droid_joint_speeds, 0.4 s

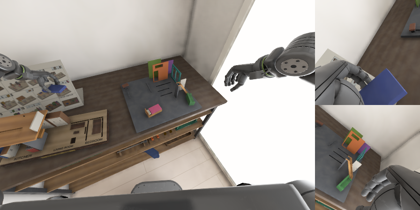R joints 134 84 -121 128 80 -67 36, 444 -305 330, 0 0 -100, 98 18 0, 17, tips 13 25 105, 18 54 105, 4 54 105, -11 54 102, -23 56 92. L joints 95 62 -107 53 115 -52 -24, 600 513 221, -8 -3 -100, -98 16 8, 45, tips 13 -11 105, 20 -68 106, 6 -68 106, -8 -35 47, -18 -35 43. Torso joints 758. Base. Camera 128 -4 640, 61 -3 -79, -6 -100 0

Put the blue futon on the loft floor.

[0.00, 0.00, 0.00, 0.00, 0.00, 0.00, 0.00, 0.79, 0.000, 0.000, 0.000, 0.000, 0.000, 0.000, 0.000, 0.000, 0.000, 0.000, 0.000, 0.000, 0.000, 0.000, 0.000, 0.00, 0.00, 0.00, 0.01, 0.00, 0.00, 0.01, 0.63, 0.000, 0.000, 0.000, 0.000, 0.000, 0.000, 0.000, 0.000, 0.000, 0.000, 0.000, 0.000, 0.000, 0.000, 0.000, 0.000, -0.019, -0.043, 0.518]
